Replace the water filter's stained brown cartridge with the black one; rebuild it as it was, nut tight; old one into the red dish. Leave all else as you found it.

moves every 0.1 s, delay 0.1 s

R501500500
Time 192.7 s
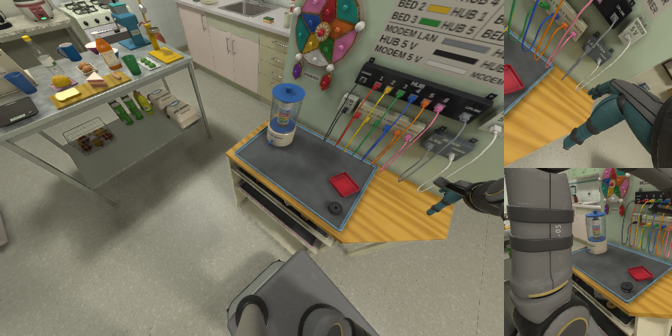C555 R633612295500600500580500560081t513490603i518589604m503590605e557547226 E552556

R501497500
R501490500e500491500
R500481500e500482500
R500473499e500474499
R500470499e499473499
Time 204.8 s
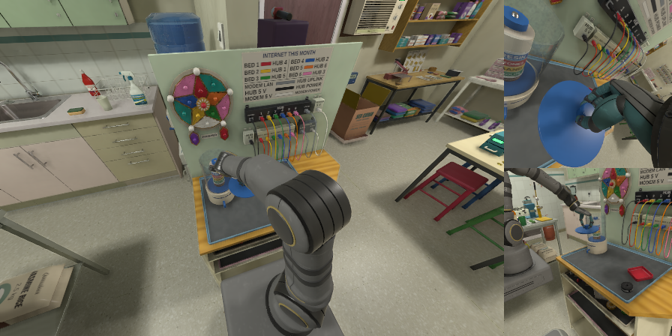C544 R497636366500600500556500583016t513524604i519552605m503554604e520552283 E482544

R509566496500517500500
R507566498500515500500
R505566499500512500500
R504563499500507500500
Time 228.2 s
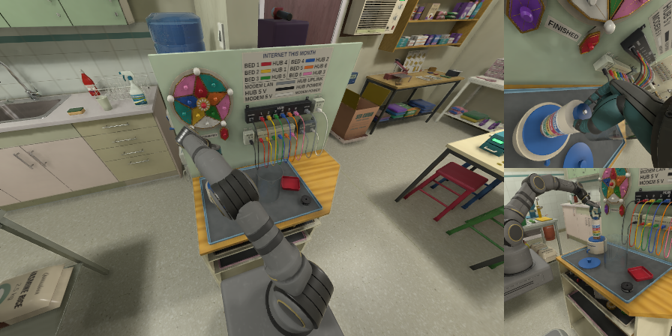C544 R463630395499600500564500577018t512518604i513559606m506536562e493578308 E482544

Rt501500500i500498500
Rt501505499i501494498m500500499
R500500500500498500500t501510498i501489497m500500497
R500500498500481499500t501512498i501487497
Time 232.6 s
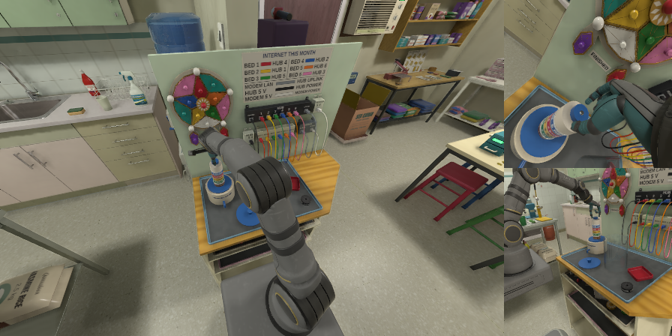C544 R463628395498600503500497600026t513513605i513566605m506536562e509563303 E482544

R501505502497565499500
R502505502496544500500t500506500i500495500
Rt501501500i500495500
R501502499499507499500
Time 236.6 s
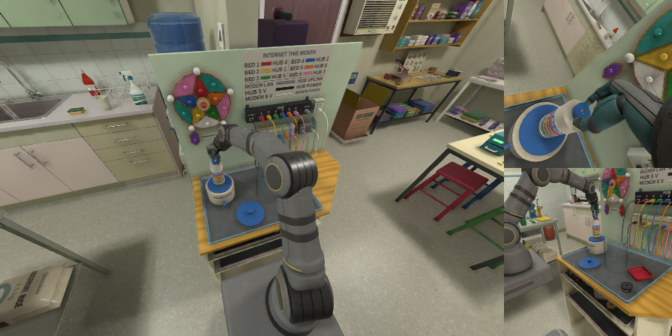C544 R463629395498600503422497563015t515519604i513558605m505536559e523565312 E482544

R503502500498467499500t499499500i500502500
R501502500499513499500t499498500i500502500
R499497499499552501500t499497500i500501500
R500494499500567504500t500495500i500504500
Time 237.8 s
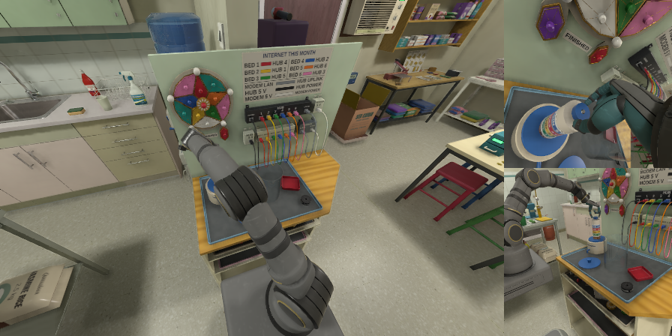C544 R463629396500600502554499584020t512517604i513562605m505536562e495574306 E482544

R501503500498516500500t500499500i500495500
Ri500495500
Rt501502500i500498500
Rt501508499i500495499m500500499
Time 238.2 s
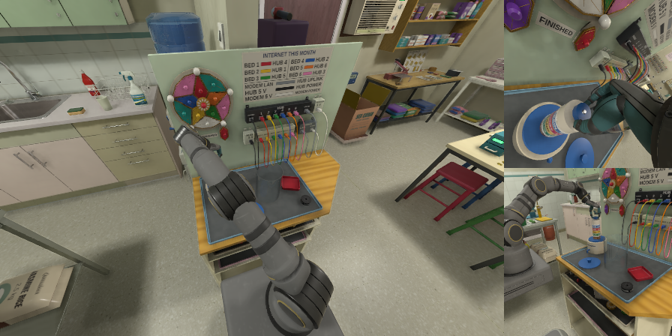C544 R463629396499600501566500575019t512517604i513559606m505536562e492579308 E482544

R500501498500489500500t502513498i501490498m500500497
R499501497500466499500i501489497
R499499497501444499500t501513498i501487497m500500497
R500497499503432498500m500500497
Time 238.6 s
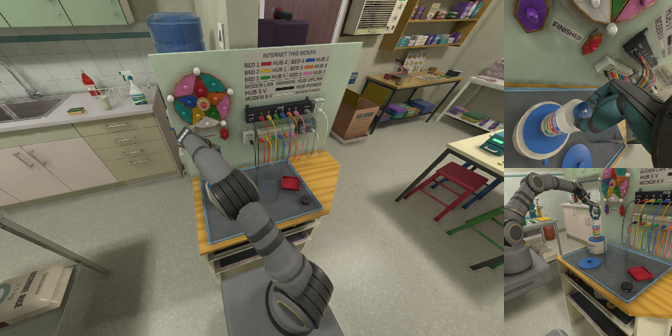C544 R463629395500600500538499592015t513520604i512559605m505536559e497571304 E482544

R501495502504429499500t500511498
R502493504504432500500t499510497m500500497
R502492505503435501500i503485496
R503493504502436502500e557509536
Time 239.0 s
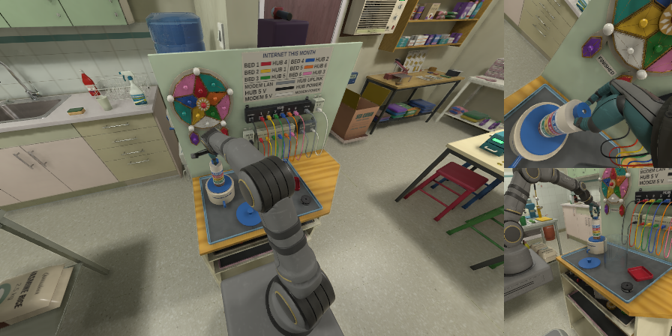C544 R463629395500600503458497591015t513519604i512558606m505536555e514563305 E482544

R504494503501435503500t500510498i502490497m500500499
R504497502499432502500t500504499i500497499
R504501500498435499500t500501500i499501500m500500501
R503502500498472498500t499499500i499501500
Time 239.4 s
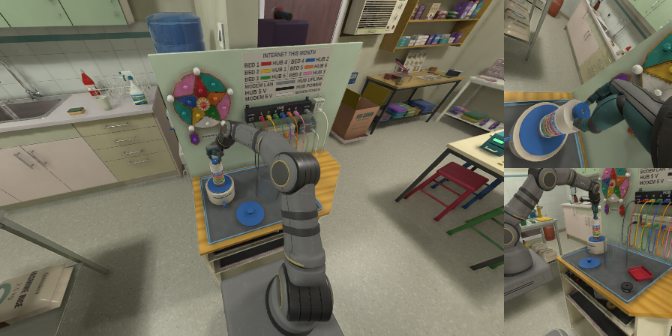C544 R463629395498600502410497543016t514519604i513559605m505536554e527569317 E482544

R501501500499518499500t499498500i499501500
R500497499499555502500t499497500i500501500
R502493500500568504500t500495500i500505500m500500501
R502492502502569504500t500494500i501507500m500500503
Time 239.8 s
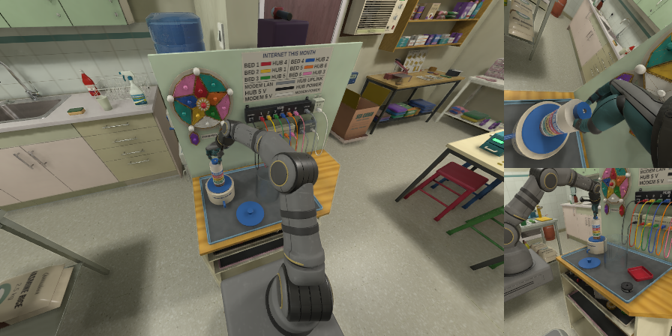C544 R463629395498600501427498568021t513516604i512563606m505536556e524566314 E482544

R500492503502566502500t500496500m500500505
R497495501502566501500i500502500m500500505
R497499499502568499500t500502500i500499500m500500504
R498503498500571498500t500506500i500495500
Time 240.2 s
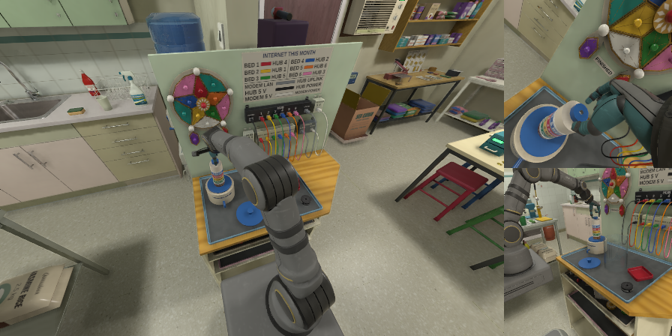C544 R463628396497600503487497599027t513513604i513568606m505536561e511563304 E482544

R499505497498572499500i500495500
R499506497497543500500t500505500i500494500
R500504499498496499500t500504500i500494500
R502500501500454498500t500504500i500494500
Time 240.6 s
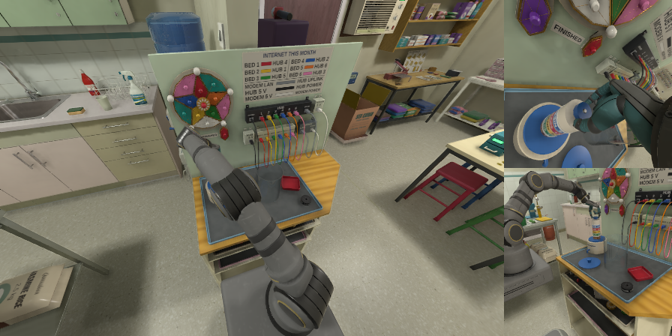C544 R463629395499600501550499587017t513519605i513562606m505536562e496573305 E482544

R503496501503434498500t500504500i500499500
R502495501504430499500t500503499i501495499
R501493503504432499500t499507498i501491498m500500498
R502492505503435500500t500511497i502486496m500500497
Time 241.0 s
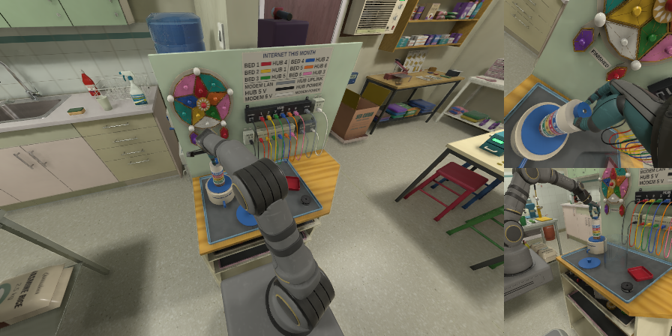C544 R463629395500600503473497596016t514520604i513560606m505536562e511563304 E482544

R503493504501436502500t500512497
R504494503500434503500t500509498i501492498
R504498501499431501500t499503500i500499500m500500501
R504502500499440499500t499499500i499501500m500500502
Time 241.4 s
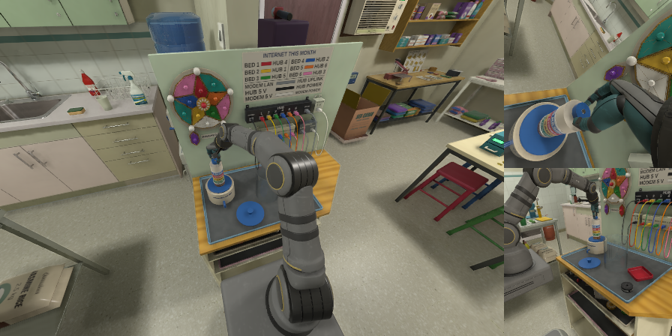C544 R463629395498600502413497549016t515519605i513559605m505536560e527570317 E482544

R502502500498481499500t499498500i500502500
R500501500498526500500t499497500i500502500
R500496499499559502500t499497500i500502500
R501493500501569504500t500494500i500506500
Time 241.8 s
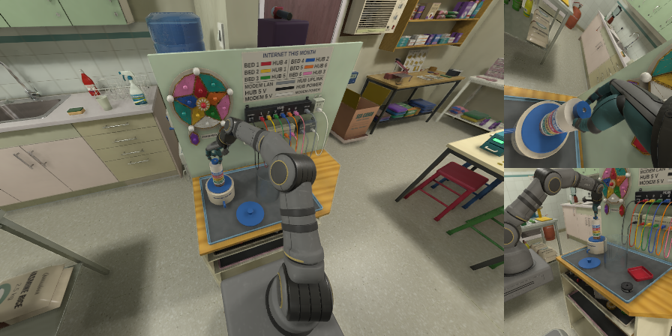C544 R463629395499600500411499545019t514517605i513562606m505536561e527573320 E482544

R501492502502568504500t499495500i500505500
R499492504502565503500m500500501
R497496500502566500500i500501500
R497500496502569499500t500503500i500498500
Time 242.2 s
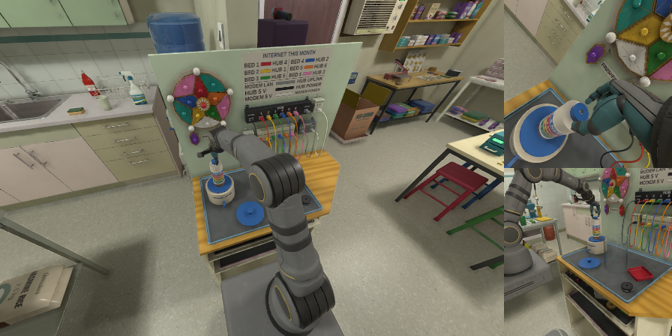C544 R463628396497600503472497596027t513512605i513567606m505536562e515563305 E482544

R498503496500571498500t500506500i500495500
R501505501497570499500i500495500
R502505502496553500500t500505500i500495500
R501505501497530500500t500505500i500494500
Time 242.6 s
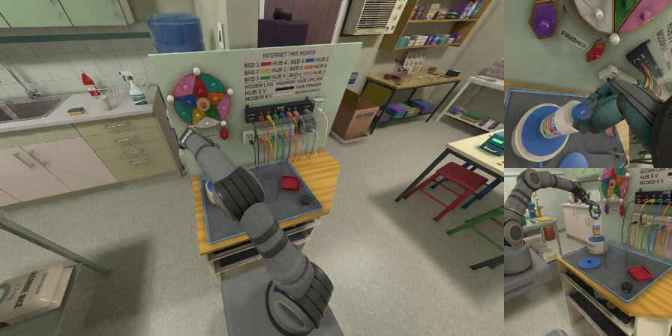C544 R463629396500600501558499582019t512517605i513562606m505536562e494576306 E482544

Rt501500500i500494500
Rt501501500i500498500
Rt501505499i501494499
Rt501511498i501490498m500500498
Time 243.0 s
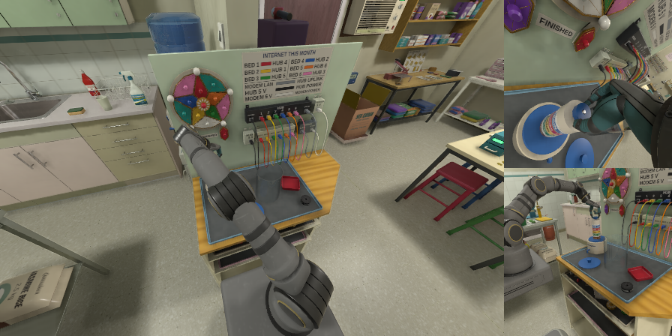C544 R463629396499600501565500576018t512517605i513559606m505536562e492579308 E482544

R500502498500483499500t501514497i501487497m500500497
R499502497500459499500
R500499497501438499500t501514497i501487496m500500497
R501497500503430498500t501513497i502486496
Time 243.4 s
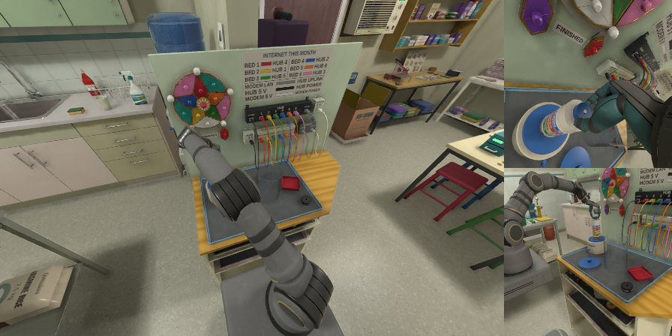C544 R463629395500600501543499591015t513520604i512559606m505536559e495574305 E482544

R501495502504430499500t500512497m500500497
R501493504504433500500
R502493504503434501500
R503493504502435502500t499512497m500500497e557513539
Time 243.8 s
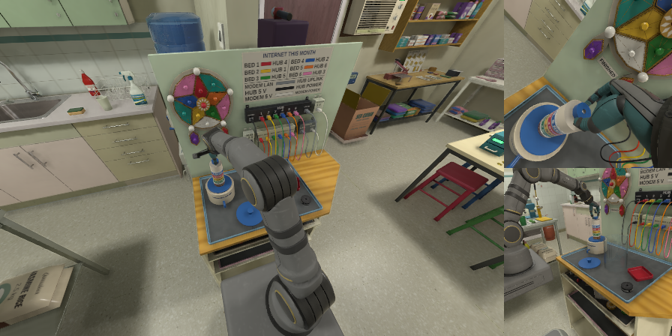C544 R463629395500600503454497589015t513519604i513558605m505536556e516563306 E482544

R504495503501433502500t499509498i501491498m500500499
R504499501499431501500t499502500i500498500
R504502500498443499500t500499500i500501500m500500502
R502502500498485499500t499498500i500501500
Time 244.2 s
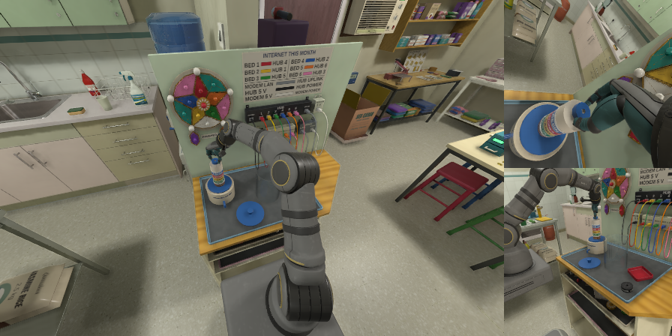C544 R463629395498600502407497538016t514519604i512560606m505536555e528570318 E482544

R500500500499530500500t499497500i500501500
R500496499500560502500t500497500i500501500
R502493500501569504500t500494500i500506499m500500501
R501492502502568504500i501506499m500500503
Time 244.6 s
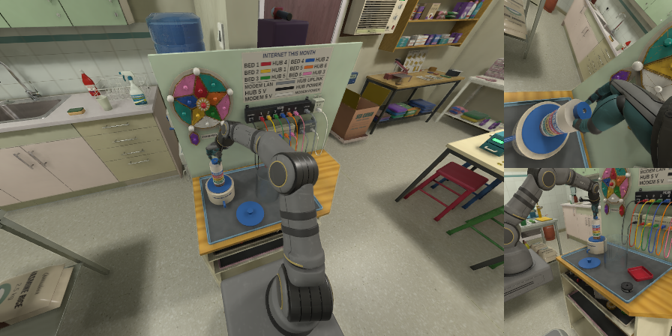C544 R463629396498600501431498572022t513515604i512563606m505536557e523566312 E482544

R498492503502566502500i500504500m500500504
R497496501502566500500i500501500m500500504
R498500498501569499500t500504500i500498500m500501503
R499504497499572499500t499506500i500495500
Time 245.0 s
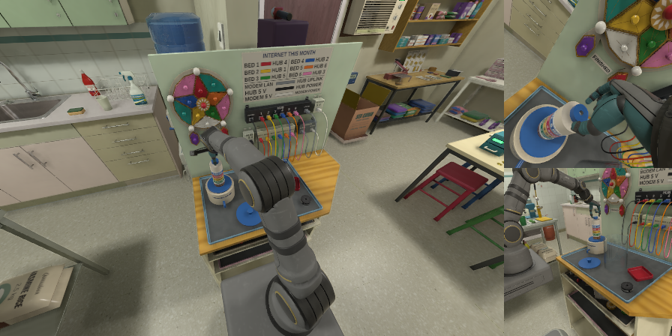C544 R463628396498600503504497600026t513513604i513567605m505536561e505564302 E482544

R499506496497568499500i500495500
R499506498497529499500t500504500i500495500
R500504500498482499500t500504500i500495500
R502498501501445498500t500504500i500499500
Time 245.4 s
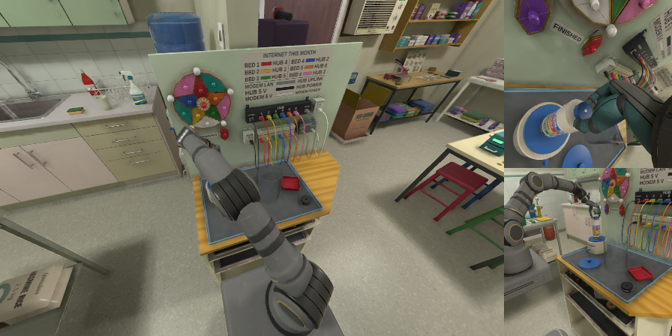C544 R463629395500600501546500589018t513518605i513561605m505537562e497572305 E482544

R502495500503432498500t500499500i500499500
R501493501504431499500t500504499i501495499
R502492504504433500500t500509498i501489498m500500497
R502493505503435501500t500513497i501486497
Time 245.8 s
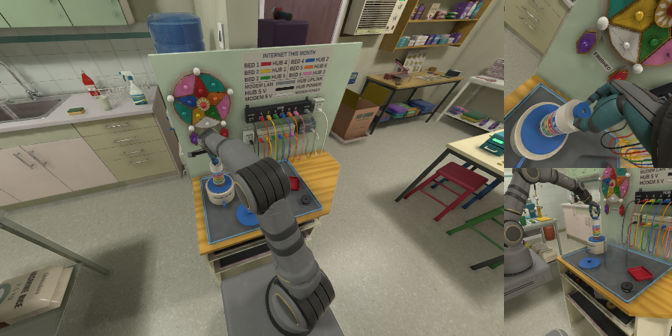C544 R463628395500600503477497597017t513520604i513560605m505537562e508564303 E482544

R503494504502435502500
R503496502500433502500t500507499i501494499
R504500501498430500500t500501500i501501500m500500502
R504503500498450499500t499499500i500502500
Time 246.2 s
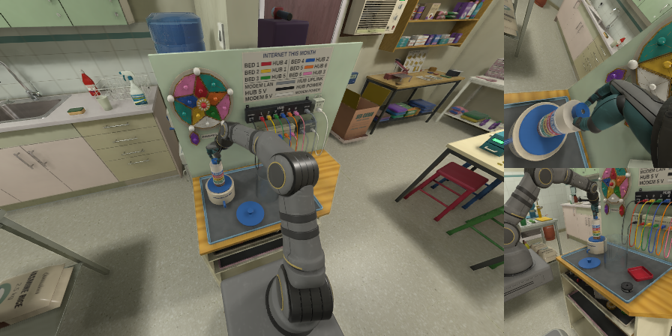C544 R463628396498600503415497553016t514519605i512559605m505537559e525567314 E482544

R502503500498495499500t499498500i500502500
R500500499499538501500t499497500i500501500
R500496499500564503500t499496500i500502500
R500493501501569505500t499495500i500505500
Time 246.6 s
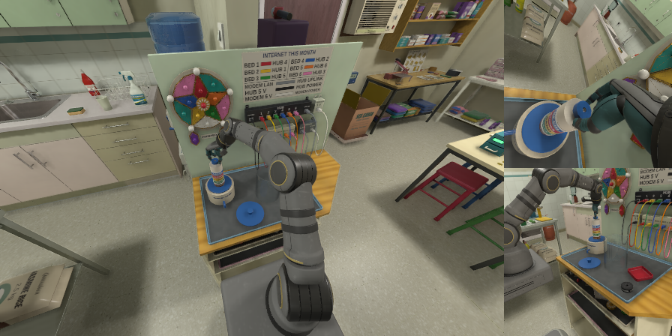C544 R463629395499600500414499551020t514517605i513562605m505537561e527572319 E482544

R500492503502567504500m500500501
R498493503502565501500t499497500
R497497499502567499500
R497500495501570498500t500505500i500496500
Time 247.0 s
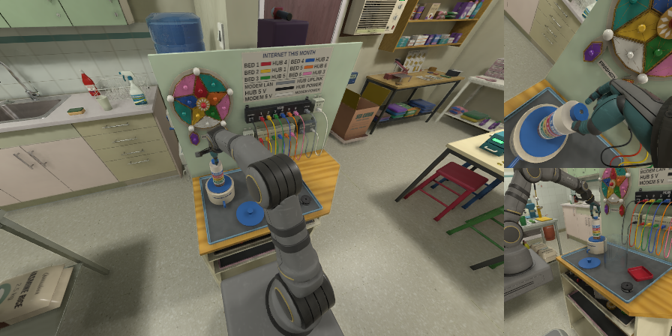C544 R463628396497600502477497597026t513513605i513566605m505537562e513563305 E482544

R499503497499571499500t500506500i500495500
R501505501497567500500t500506500i500495500
R501505502497546500500t500505500i500494500
R501504501498524499500t500502500i500494500
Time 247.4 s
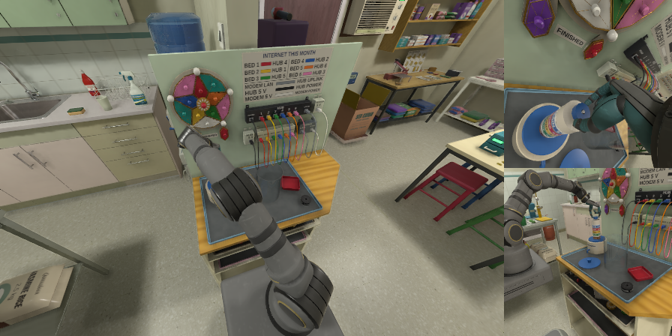C544 R463628396499600502556499583019t512518605i513562605m505537562e496572305 E482544

R501502500499507499500t501500500i500494500
Rt501503499i500497499
Rt501508498i501493498m500500499
R500501499499496500500t502513497i502489497m500500497
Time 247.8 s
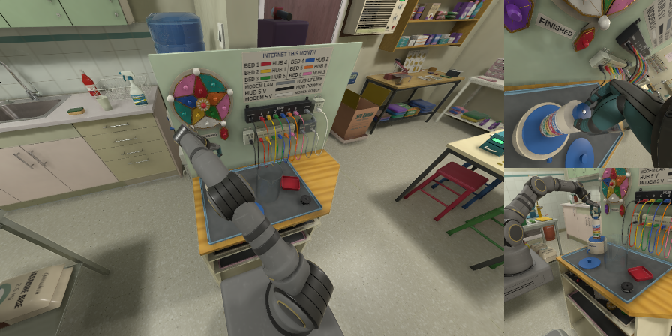C544 R463629396500600501566500575017t512518604i513558606m505537562e492579308 E482544

R500501498500476500500t502513497i502488497
R499500497501452499500m500500497e531458480
R500498498503435498500m500500497
R501495501504429498500
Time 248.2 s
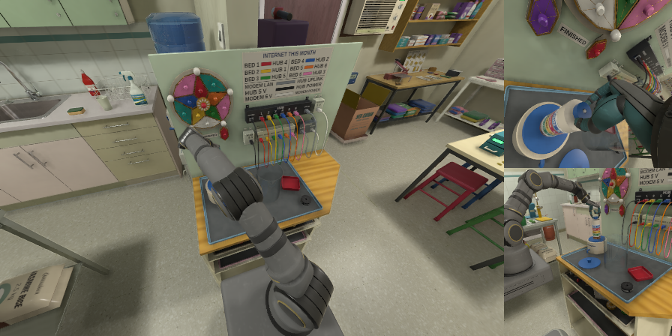C544 R463629395500600501537499593015t513521604i513559605m506537558e496572305 E482544

R501494503503431499500t500510498m500500497
R501492504503434500500
R502492504502435501500
R503493503501435503500t500512498m500500498
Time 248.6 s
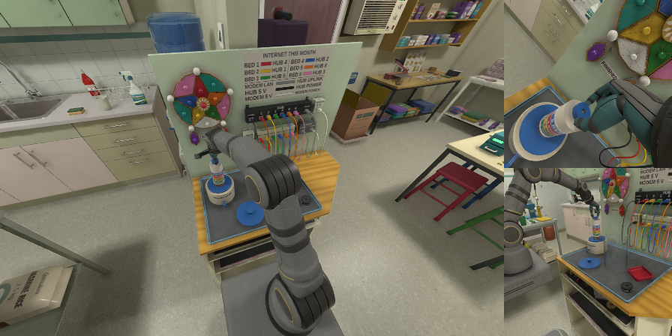C544 R463628395500600503457497590015t513520604i513558605m506537555e513563305 E482544

R504495502500433503500t500506499i500494499m500500499
R504500501498431501500t500500499i500501500m500500501
R503502500498454499500t500499500
R501502500498500499500t499498500i500501500
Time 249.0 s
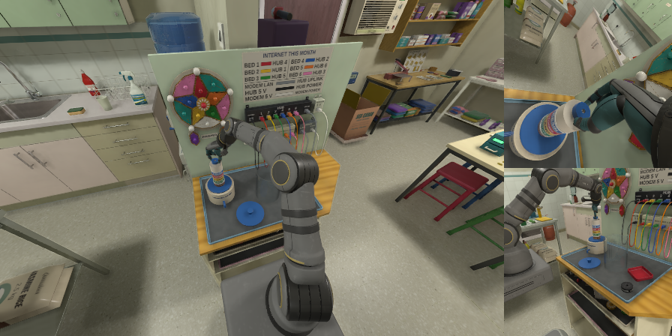C544 R463628395498600501405498532017t514519604i513560606m506537555e528572319 E482544

R500499499499542500500t499497500i500501500
R501494500500565503500t499497500i500502500
R501492501501569504500t500495500i500506499m500500502
R500492503502567503500t500495500i500506499m500500504
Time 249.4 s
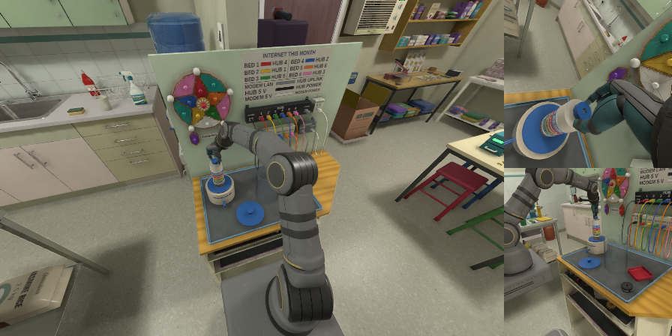C544 R463628395498600501428498569021t513517604i513563606m506537556e525568315 E482544

R498494502502566501500i500504500m500500505
R498497500502567500500i500501500m500500504
R498501498501570499500t500505500i500496500m500500503
R499504497499572499500i500495500
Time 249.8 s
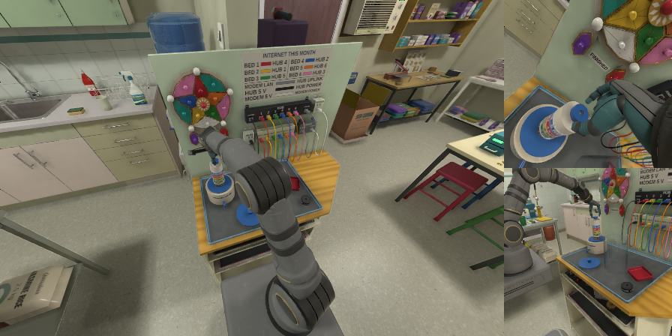C544 R463627396498600503500497600027t513513604i513567605m506537561e508563303 E482544

R499506497497559499500i500495500
R500505499497515499500t500504500i500496500
R501503500499470499500t500503500i500496500
R503497501502439498500t500503500i500496500
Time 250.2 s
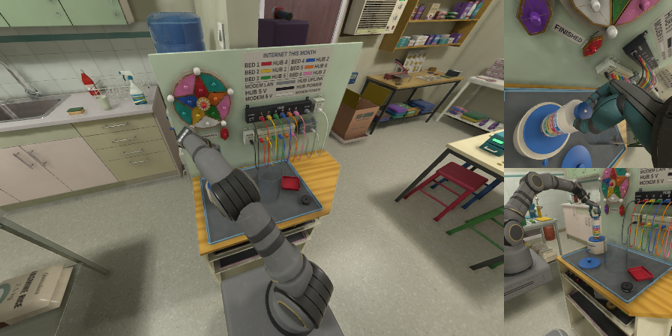C544 R463629395500600501541500591018t513519604i513561605m506537562e497571304 E482544

R502495500504430498500t500499500i500496500
R501493502504431499500t499502500i500498500
R501492504503434500500t499507499i500493499m500500498
R502493504502435501500t500512497i501489497m500500497
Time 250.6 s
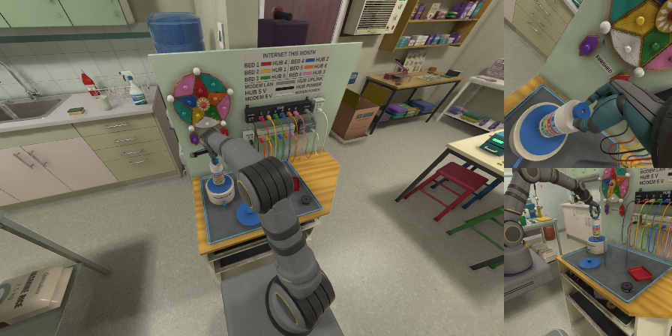C544 R463628395500600503471497596017t514519605i513560606m506537562e509563303 E482544

R503495503501435503500t500511497m500500498
R504498502500432502500t500505499i501497499m500500501
R504502500498431500500t499499500i500502500
R503503500498462499500t499498500i500502500
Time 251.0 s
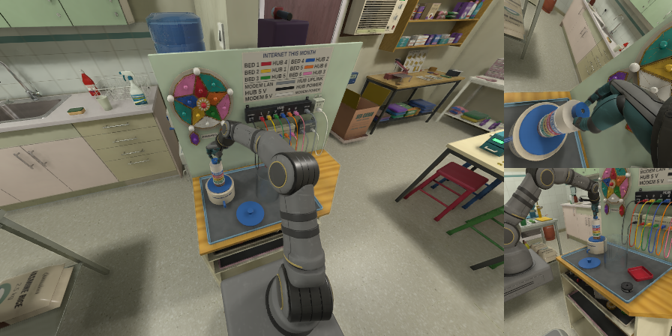C544 R463628396498600502412497547016t515520604i513560605m506537561e526568315 E482544

R501503500498509499500t499497500i500502500m500500501
R499498499499549501500t499496500i500501500
R500494499500567503500t500495500i500503500
R501492501502569504500t500495500i500505500
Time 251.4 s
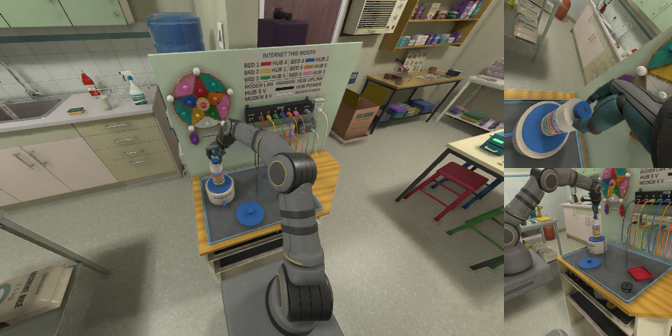C544 R463629395499600500417499556021t514516604i513562605m506537562e526571318 E482544

R500492503503567503500t499496500i500504500
R498494502502565501500t499498500i500502500
R496497498502567500500
R497502496501570499500t500506500i500495500m500500501
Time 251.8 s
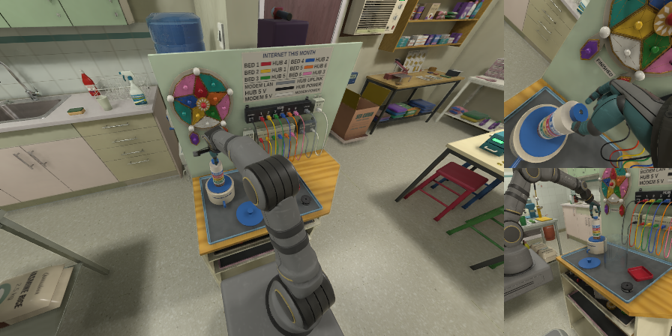C544 R463627396497600503483497599027t513512604i513567605m506537562e512563304 E482544

R499504499499571499500
R501505502496562499500i500495500
R501504502496540500500t500504500i500495500
R501503500t500501500i500495500
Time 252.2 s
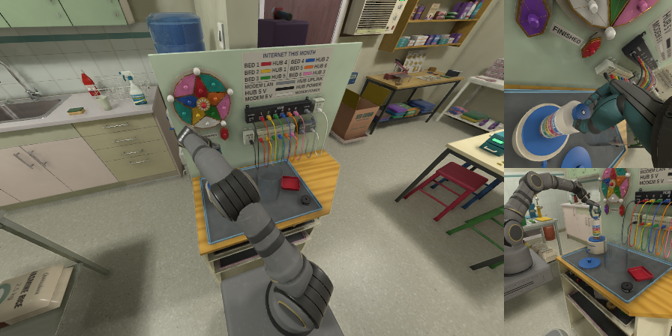C544 R463628396499600501559499581019t513517604i513561605m506537563e495574305 E482544

Rt501499500i500495500
Rt501501500i500498500
Rt501506499i501494499m500500499
R500500499500491499500t501512498i501490498m500500497
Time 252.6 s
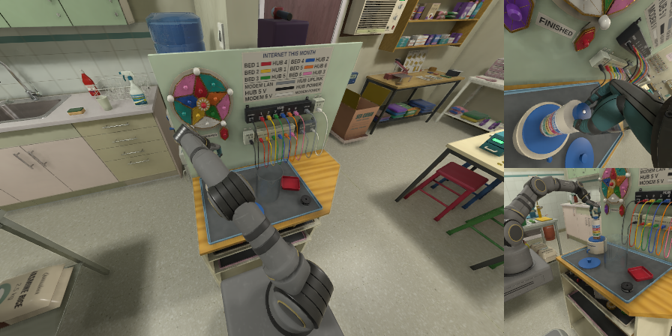C544 R463629395499600500565500576018t512517604i513559606m506537563e492579308 E482544

R499501497501469499500t501513498i501488497
R499500497502446499500i502487497m500500497
R501497499503432499500m500500497
R501495501504429499500
